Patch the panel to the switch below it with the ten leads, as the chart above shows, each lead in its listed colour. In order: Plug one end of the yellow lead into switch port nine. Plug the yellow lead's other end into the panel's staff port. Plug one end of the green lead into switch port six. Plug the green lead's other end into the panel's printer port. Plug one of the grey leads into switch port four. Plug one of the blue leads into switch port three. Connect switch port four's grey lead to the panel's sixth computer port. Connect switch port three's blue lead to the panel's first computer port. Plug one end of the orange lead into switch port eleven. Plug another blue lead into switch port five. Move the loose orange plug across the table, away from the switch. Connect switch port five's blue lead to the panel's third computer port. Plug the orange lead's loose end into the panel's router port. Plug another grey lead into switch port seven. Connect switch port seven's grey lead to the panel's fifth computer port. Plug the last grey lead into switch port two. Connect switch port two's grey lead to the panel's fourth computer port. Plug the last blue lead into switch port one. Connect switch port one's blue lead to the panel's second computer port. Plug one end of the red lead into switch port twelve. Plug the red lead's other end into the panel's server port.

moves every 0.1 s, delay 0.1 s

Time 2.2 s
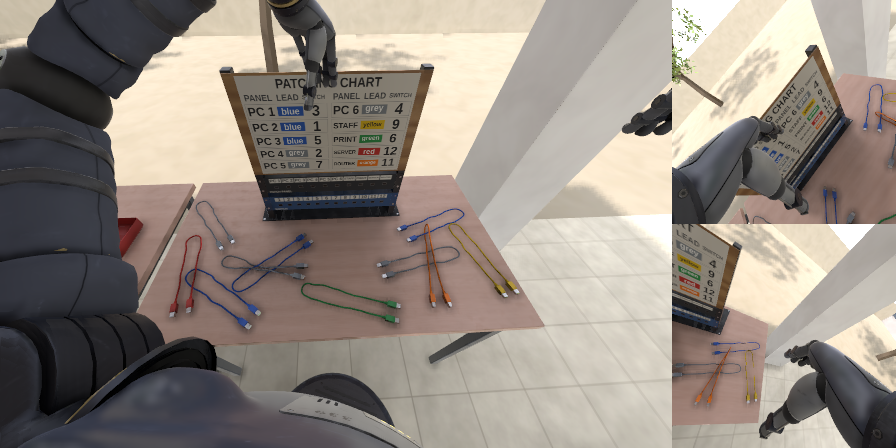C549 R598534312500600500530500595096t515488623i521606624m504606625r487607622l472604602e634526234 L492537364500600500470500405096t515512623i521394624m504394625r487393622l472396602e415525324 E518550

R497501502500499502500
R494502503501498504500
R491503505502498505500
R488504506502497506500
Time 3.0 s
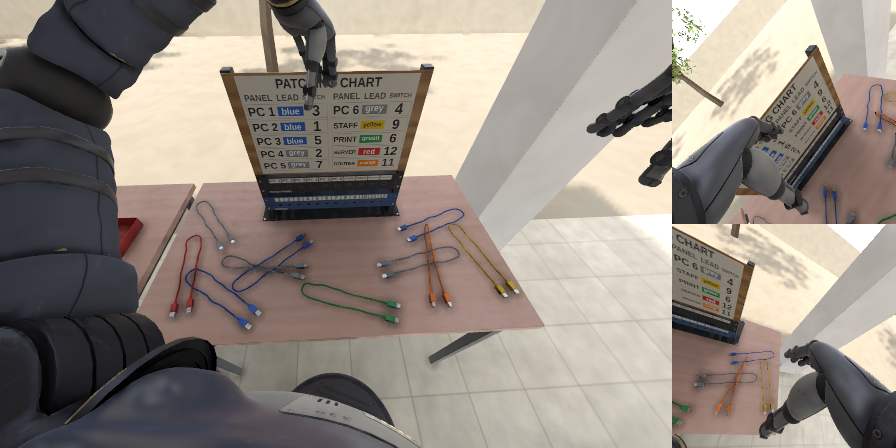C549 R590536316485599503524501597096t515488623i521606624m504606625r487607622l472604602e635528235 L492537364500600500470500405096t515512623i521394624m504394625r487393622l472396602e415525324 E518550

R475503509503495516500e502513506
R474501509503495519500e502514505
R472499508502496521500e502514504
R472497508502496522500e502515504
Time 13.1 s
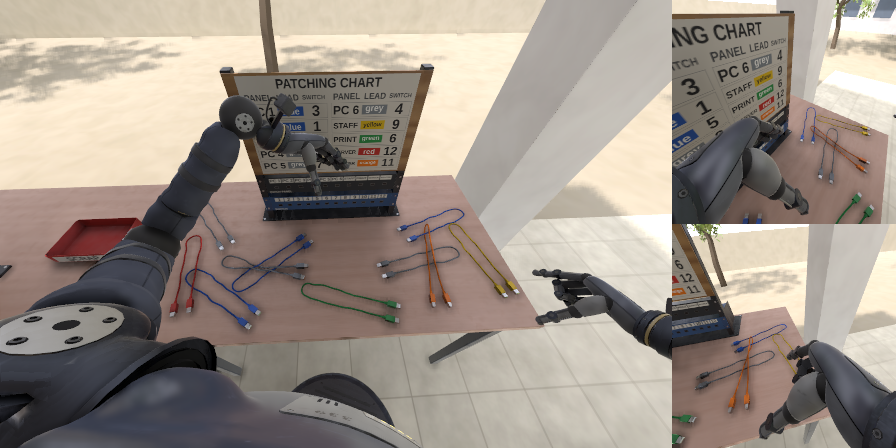C549 R611615301442576528543500590071t515488623i515605624m506543575r490541566l479539559e607610195 L496584359552580469448500414096t515512623i521394624m504394625r487393622l472396602e408592311 E518550

L475526499498493495500e488522469
L473525498498493497500e488519468
L472524498499493498500e488516468
L471523497499492498500e487513468
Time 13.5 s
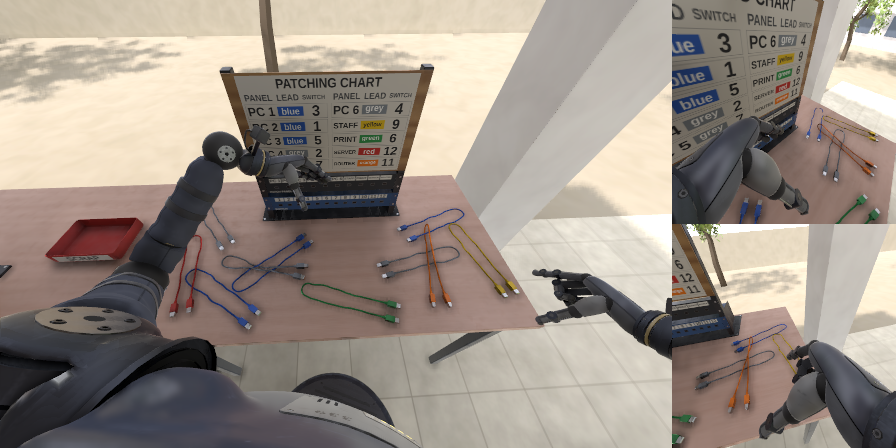C549 R611615301442576528543500590071t515488623i515605624m506543575r490541566l479539559e607610195 L485595358561574472458500409096t515512623i521394624m504394625r487393622l472396602e403602296 E518550

L471521496499492499500e487510468
L471519495500493500500e488507470
L472518495500494501500e489505471
L473517494500494501500
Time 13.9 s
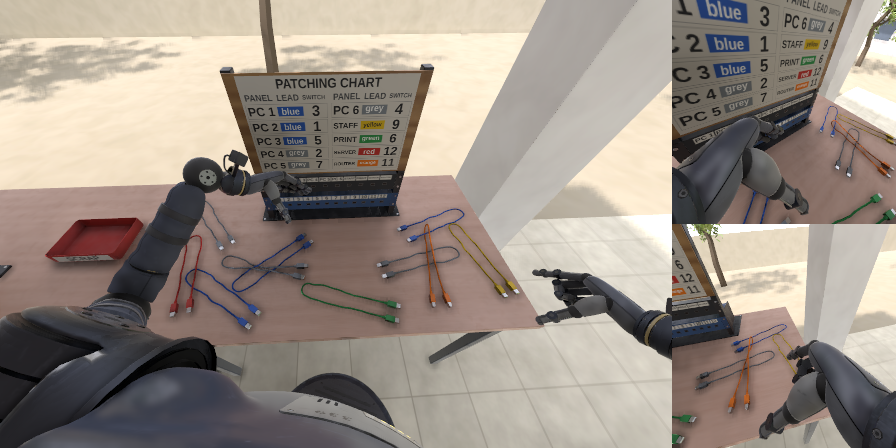C549 R611615301442576528543500590071t515488623i515605624m506543575r490541566l479539559e607610195 L473604357565573479468501405096t515512623i521394624m504394625r487393622l472396602e397607282 E518550

L475515494500494502500
L477513494500495502500
L479511495500496502500
L481509495500496502500
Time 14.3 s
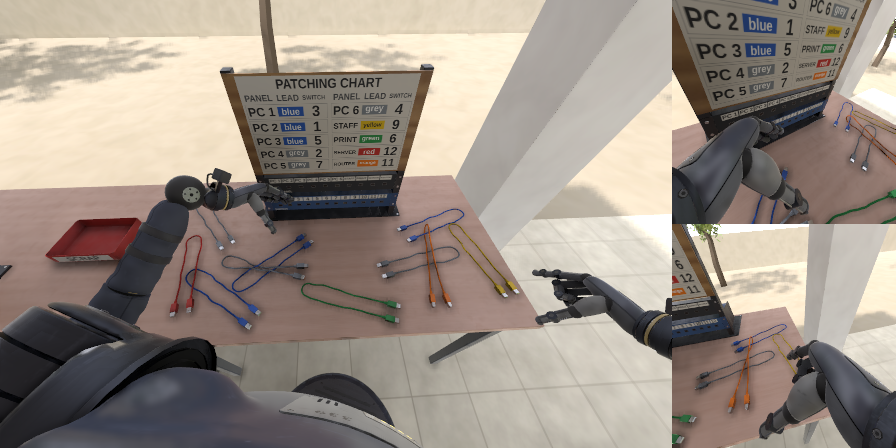C549 R611615301442576528543500590071t515488623i515605624m506543575r490541566l479539559e607610195 L461611354565574485477500403096t515512623i521394624m504394625r487393622l472396602e394608271 E518550

L484507495500497502500e492497486
L487506496500498502500e493496489
L490504497500498501500e496497492
L494503498500498501500
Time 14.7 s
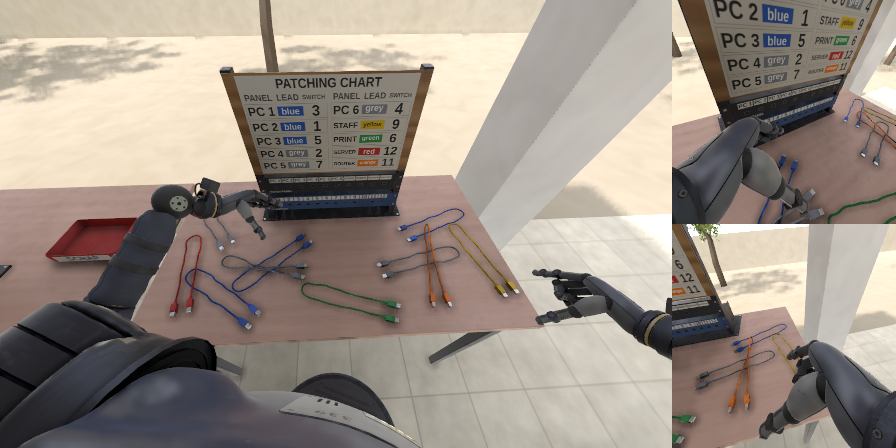C549 R611615301442576528543500590071t515488623i515605624m506543575r490541566l479539559e607610195 L454614352564576488482500402096t515512623i521394624m504394625r487393622l472396602e391607265 E518550

L497501499
hold
L500500500
hold
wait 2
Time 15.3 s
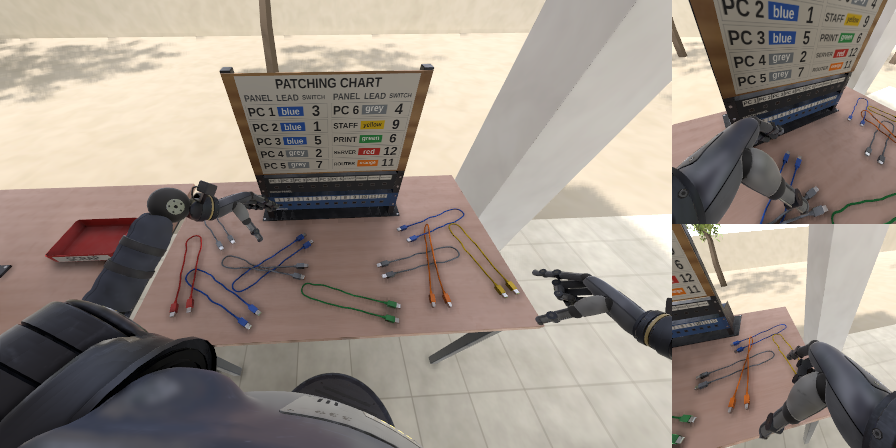C549 R611615301442576528543500590071t515488623i515605624m506543575r490541566l479539559e607610195 L452615352563577489483500401096t515512623i521394624m504394625r487393622l472396602e390607263 E518550

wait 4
Li498500500m500512501r500507501l500501500
Li496500500m500543488r500533498l502518507
Li495500500m501558464r502561474l505549500
Lm502544455r502555453l507562474
Li498500500m502520465r504531452l505544455
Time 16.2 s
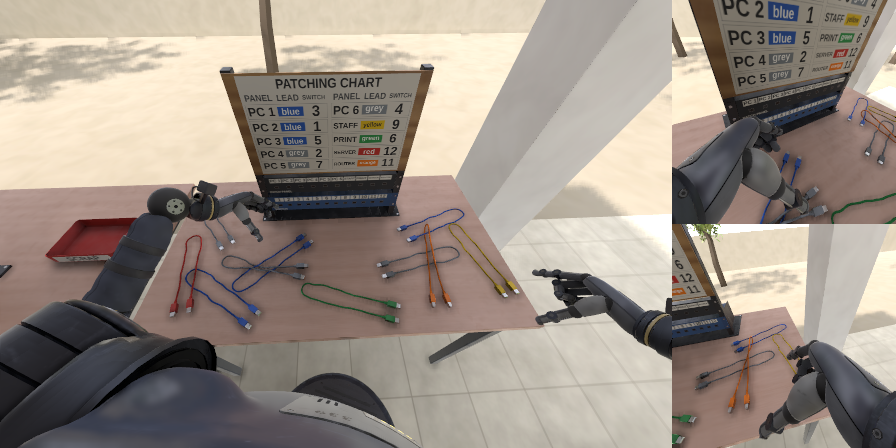C549 R611615301442576528543500590071t515488623i515605624m506543575r490541566l479539559e607610195 L452615352563577489483500401082t515512623i517394624m504437613r486430618l473417609e390607263 E518550

Lm501505485r502506471l503515461
Lm500502493r500501488l501500480
Lm500500495r500500495
Ll501500496
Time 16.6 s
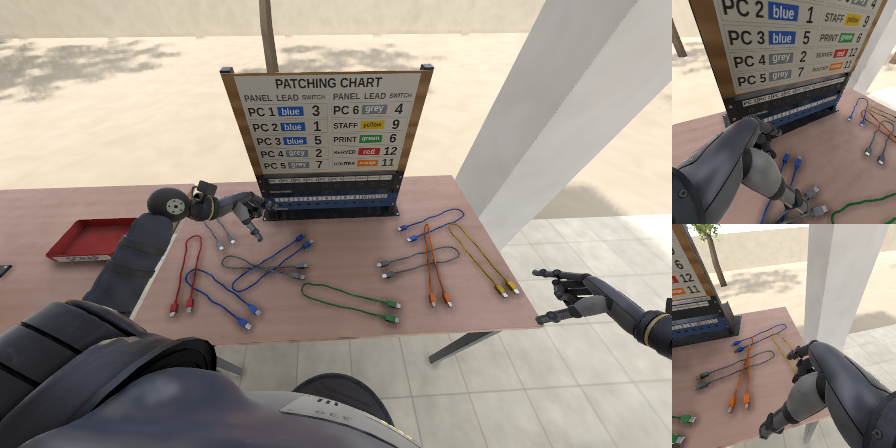C549 R611615301442576528543500590071t515488623i515605624m506543575r490541566l479539559e607610195 L452615352563577489484500401072t515512623i516395624m506456578r490460569l478461563e390607263 E518550

Ll500500498
hold
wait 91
B499500497
B496500489
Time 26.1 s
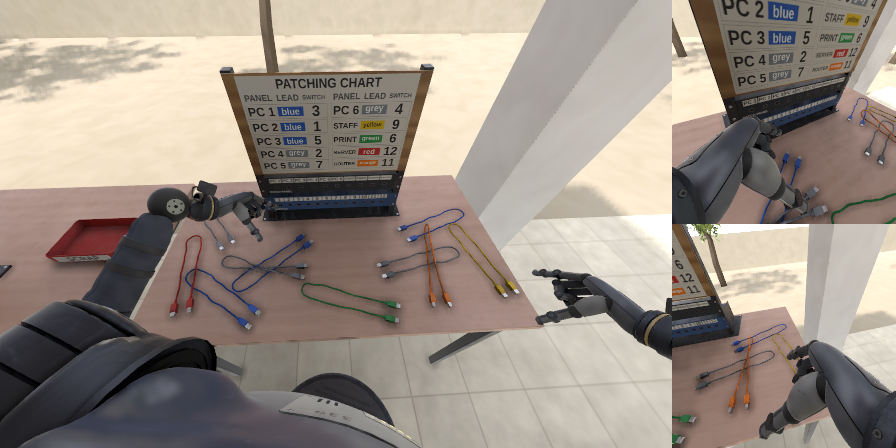C549 R611615301442576528543500590071t515488623i515605624m506543575r490541566l479539559e607610195 L452615352563577489483500401072t515512623i515395624m506456574r490460567l478461560e390607263 E518550

B492500476
L501499499 B488500463
R501499497 B485501452
B482501443
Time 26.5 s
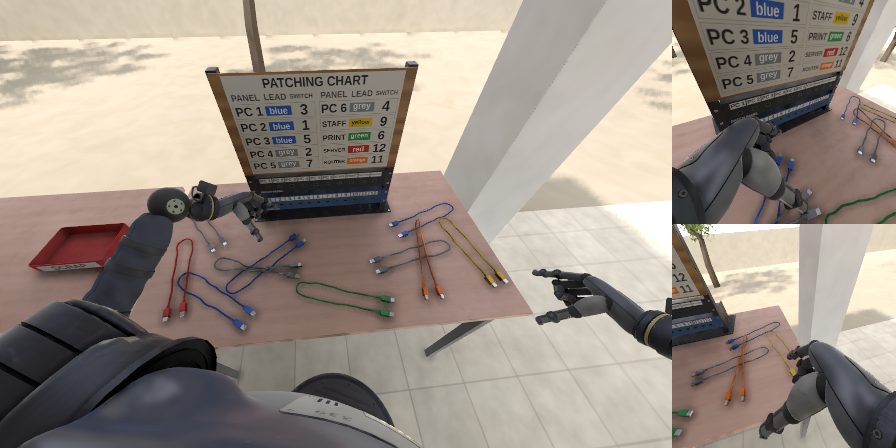C549 R611615301442576528543500590071t515488623i515605624m506543575r490541566l479539559e608610195 L452615352564576489483500401072t515512623i515394624m506456574r490460567l478461560e391607263 E518550

B479501436
L500500500 B477501431
B476502426
R500500499 L500500499500501500500 B475502423
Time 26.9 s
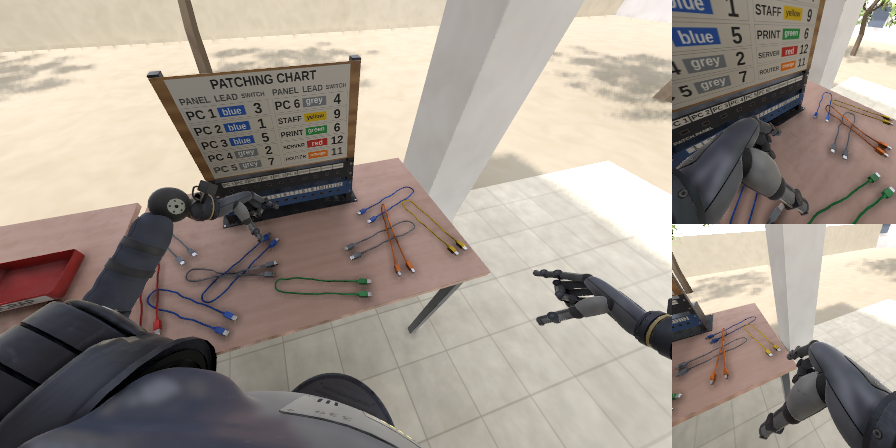C549 R611615301442576528543500590071t515488623i515605624m506543575r490541566l479539559e607610195 L452615352563577489483500401072t515512623i515394624m506456574r490460567l478461560e390607263 E518550

B475502425
L500500500 B476502428
B477502431
B479501438
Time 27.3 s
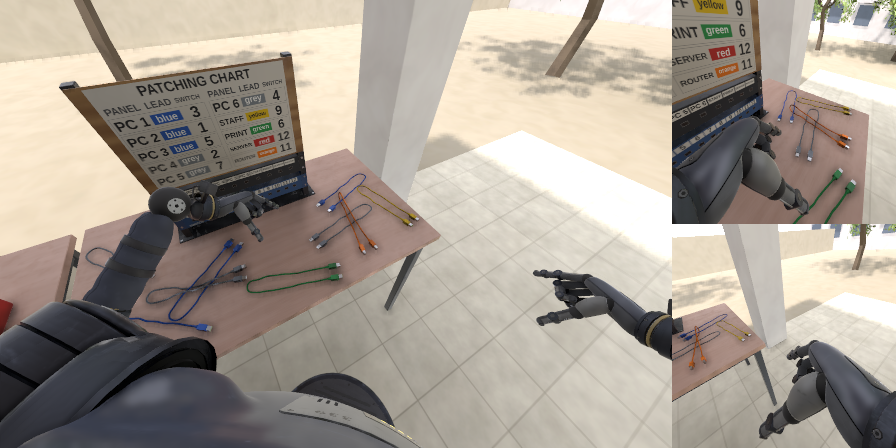C549 R611615301442576528543500590071t515488623i515605624m506543575r490541566l479539559e607610195 L453615352563577488482500402072t515512623i515394624m506456574r490460567l478461560e390607264 E518550

B482501447
L499500500 B486501455
B489501465
R499500502 L499501501 B493501477
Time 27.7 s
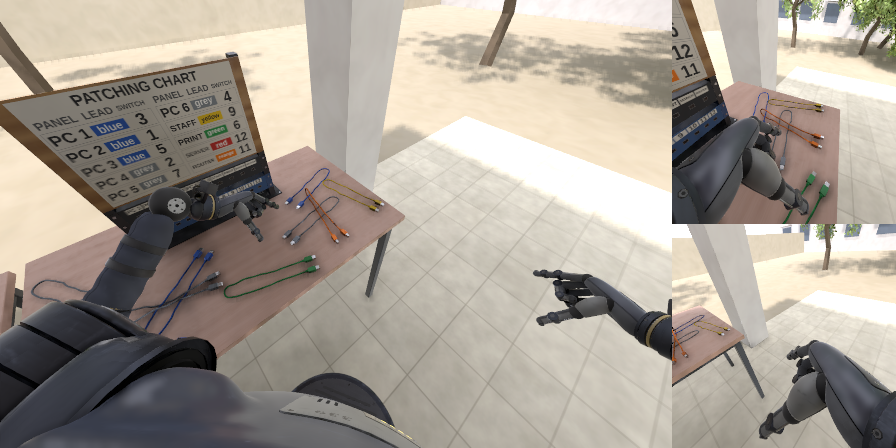C549 R612615301442576528543500590071t515488623i515605624m506543575r490541566l479539559e607610195 L453615352563577489483500402072t515512623i515394624m506456574r490460567l478461560e390607264 E518550

L499501501500499500500 B497501490
R499500502 L498500500 B504500496
L499500501 B514500496
L501501502 B526500491
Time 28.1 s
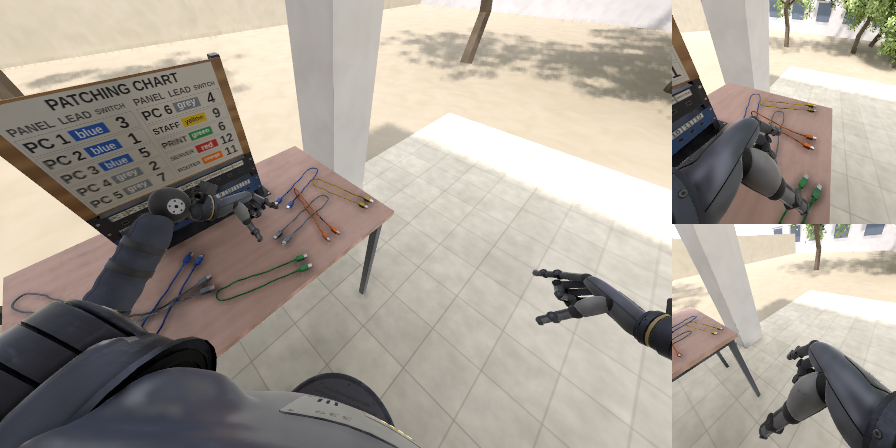C549 R611615301442576528543500590071t515488623i515605624m506543575r490541566l479539559e607610196 L452615352563577489483500401072t515512623i515394624m506456574r490460567l478461560e391607264 E518550

B537500486
R502502504499500500500 B547500482
B554499479
R501501500 B560499477
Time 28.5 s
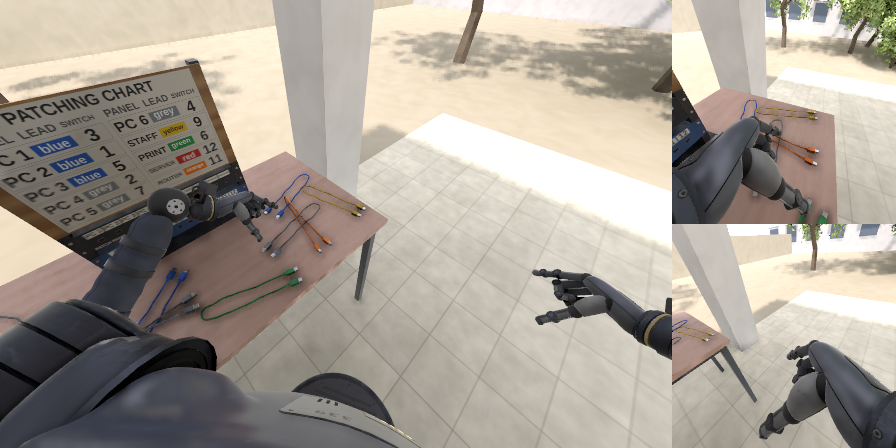C549 R611615302442576528543500590071t515488623i515605624m506543575r490541566l479539559e608610196 L452615352563577489484500401072t515512623i515394624m506456574r490460567l478461560e391607263 E518550

B564499478
B565499479
R500500501 B564499477
B561499478
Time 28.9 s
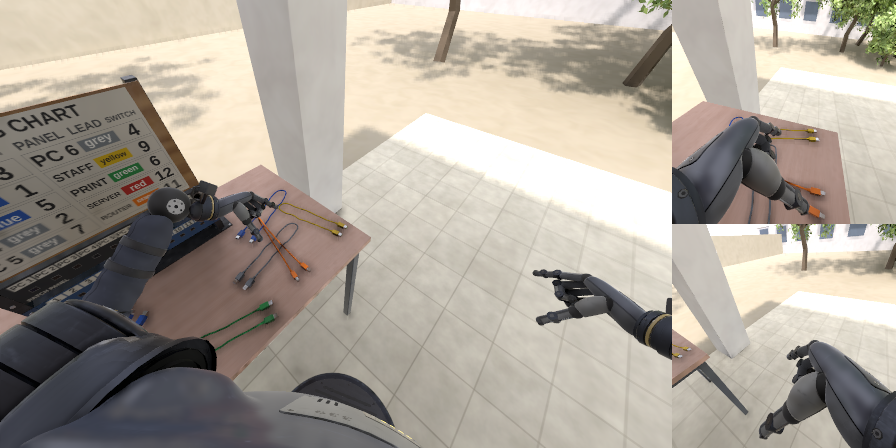C549 R611615301442577528543500590071t515488623i515605624m506543575r490541566l479539559e608610195 L452615352563577489483500401072t515512623i515394624m506456574r490460567l478461560e390607263 E518550

B556499481
B549499483
R499499499 B540499486
B529499490
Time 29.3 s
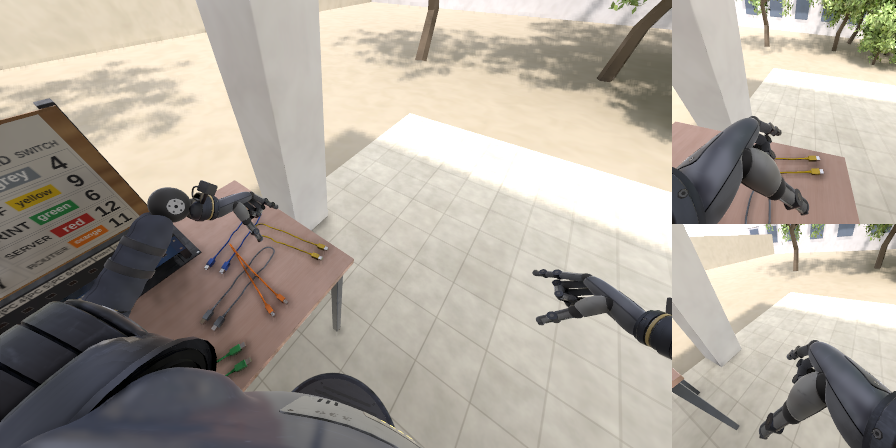C549 R611615301442577528543500590071t515488623i515605624m506543575r490541566l479539559e607610194 L452615352563577489483499401072t515512623i515394624m506456574r490460567l478461560e390607262 E518550

B518499495
B507499500
B501500509
B499500521
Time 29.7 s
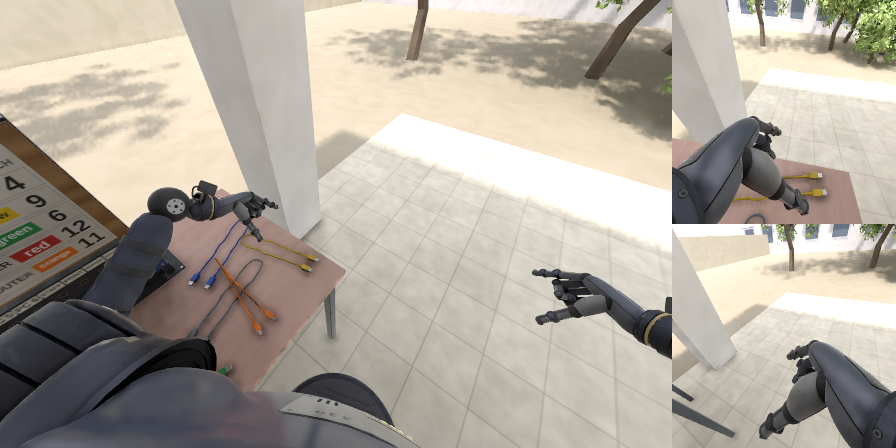C549 R611615301442577527543500590071t515488623i515605624m506543575r490541566l479539559e607610194 L452615352563577489483499401072t515512623i515394624m506456574r490460567l478461560e390607262 E518550

L499500499 B500500533
R499501502 L499501501 B500500544
B500500554
R499500501 L498500500 B500500562
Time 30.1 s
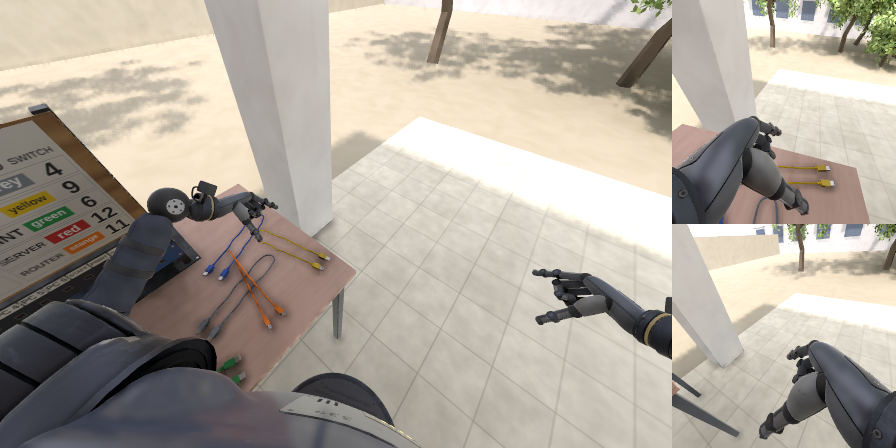C549 R611615301442577528543500590071t515488623i515605624m506543575r490541566l479539559e607610195 L452615352563577489483500401072t515512623i515394624m506456574r490460567l478461560e390607263 E518550

R499499500 B500500569
B500500573
B500500576
B500500576
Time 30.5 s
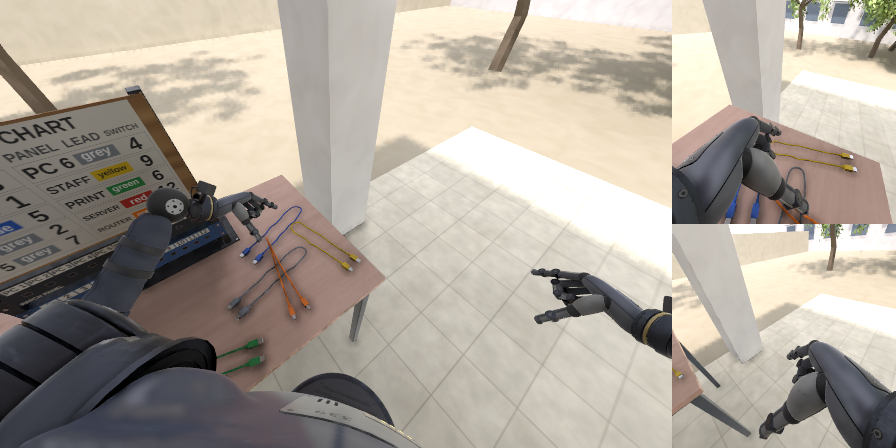C549 R611615302442577528543500590071t515488623i515605624m506543575r490541566l479539559e608610195 L452615352563577489483500401072t515512623i515394624m506456574r490460567l478461560e390607263 E518550

B500500574
B500500570
B500500565
B499500557
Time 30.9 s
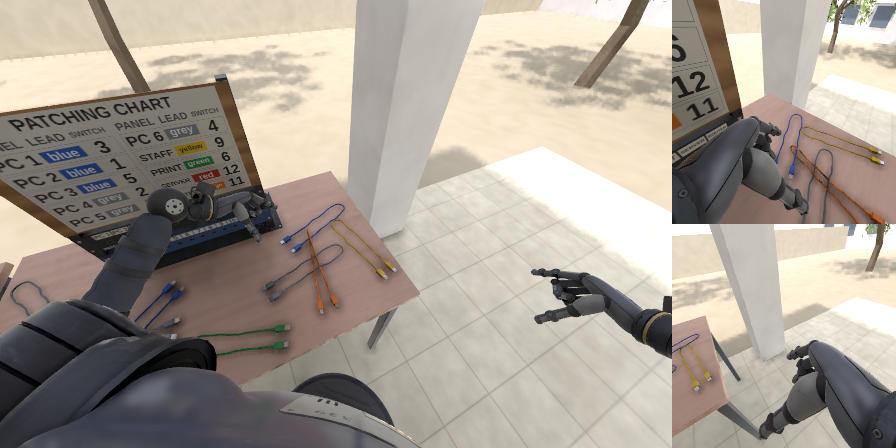C549 R611615302442577528543500590071t515488623i515605624m506543575r490541566l479539559e608610195 L452615352563577489483500401072t515512623i515394624m506456574r490460567l478461560e390607263 E518550

B499500548
L501499499 B500500537
R501500499 B500500525
B500500512
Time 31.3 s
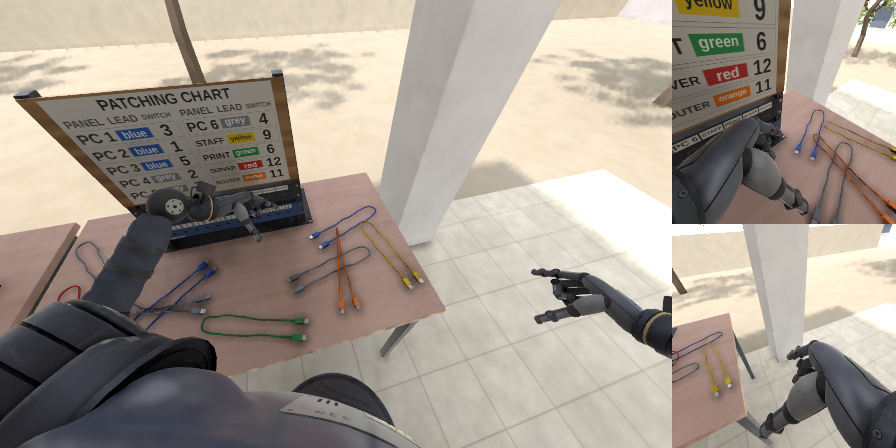C549 R611615302442577528543500590071t515488623i515605624m506543575r490541566l479539559e608610196 L452615352563577489483500401072t515512623i515394624m506456574r490460567l478461560e391607263 E518550

R502500499 L502500501
hold
R500500499
hold
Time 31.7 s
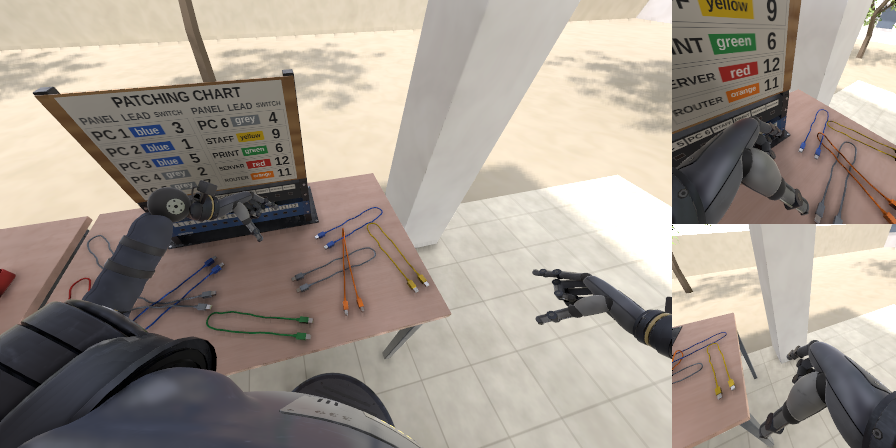C549 R611615301442577528543500590071t515488623i515605624m506543575r490541566l479539559e608610195 L452615352563577489483500401072t515512623i515394624m506456574r490460567l478461560e390607263 E518550

hold
hold
hold
hold
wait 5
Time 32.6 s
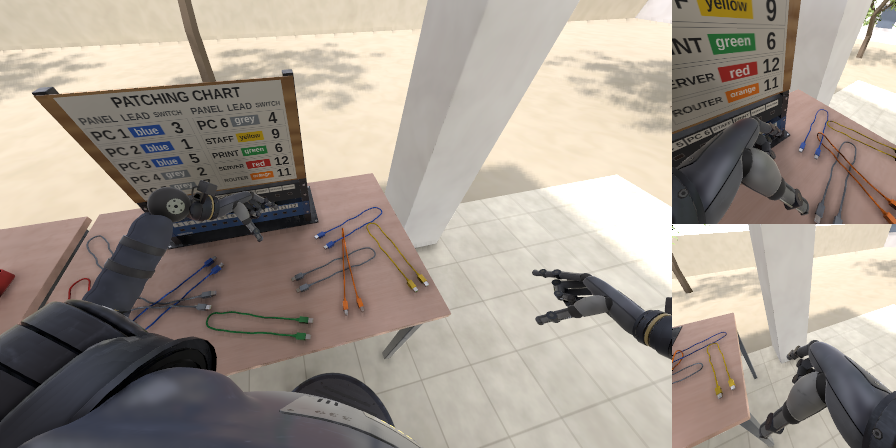C549 R611615301442577528543500590071t515488623i515605624m506543575r490541566l479539559e608610195 L452615352563577489483500401072t515512623i515394624m506456574r490460567l478461560e390607263 E518550

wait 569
Rt500506502i500488502 Lt500494502i500506502
Rt500512502i500483502 Lt500488501i500511501
Rt500511501i500484501 Li500512501
Rt500511500i500489500 Lt500489500i500511500
Rt500509499i500489500 Lt500489500i500512500
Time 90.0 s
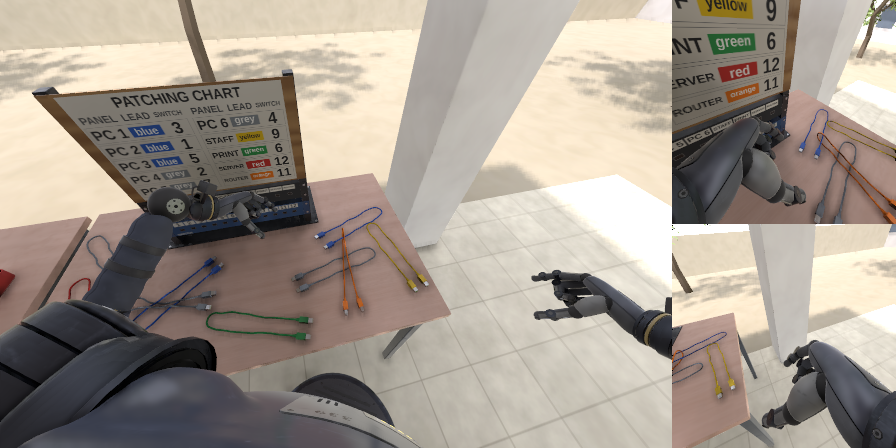C549 R611615301442577528543500590051t515499625i515588626m506543575r490541566l479539559e608610195 L452615352563577489483500401055t515501624i516407625m506456574r490460567l478461560e390607263 E518550

Rt500510500i500489500 Lt500488500i500512500
Rt500511500i500488500 Lt500488500i500511500
Rt500511500i500490500 Lt500489500i500512500
Rt500510500i500494500 Lt500490500i500511500
